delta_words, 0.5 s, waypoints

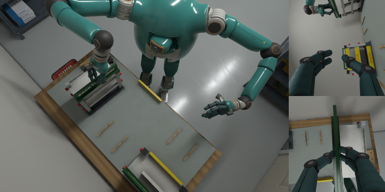R -207 806 367, -29 92 -24, -67 -2 74, 2, tips 0 -9 145, 12 10 146, -12 10 146. L 310 895 240, -93 -24 -29, -14 94 -32, 24, tips 0 21 146, 12 -20 147, -12 -20 147. Base. Camera 1092, 1 94 34, 100 -1 0

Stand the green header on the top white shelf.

R left 1 down 11 tipaway 1 tipleft 2 close 2t500523487i500482492m500482491 L right 0t500500500i500500500m500500500
